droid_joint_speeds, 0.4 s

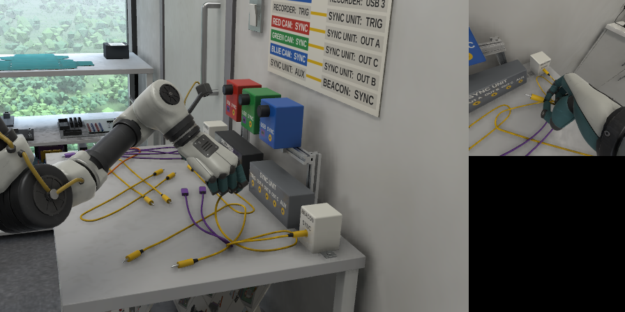R joints 10 21 97 -20 -95 108, 445 -467 86, 39 -8 -92, -25 -97 -2, 0, tips 17 38 106, 19 53 108, 6 45 62, -10 43 56, -22 42 51. Torso joints 378. Base. Camera -469 -888 494, 87 39 -31, 42 -91 3

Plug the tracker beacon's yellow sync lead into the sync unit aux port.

[0.52, -0.17, -1.13, -0.15, 0.01, 1.13, 1.00, -0.001, -0.012, 0.009, -0.002, 0.009, 0.008, 0.000, 0.000, 0.000, 0.000, 0.000, 0.000, 0.000, 0.000, 0.000, 0.000, 0.000, 0.000, 0.000]
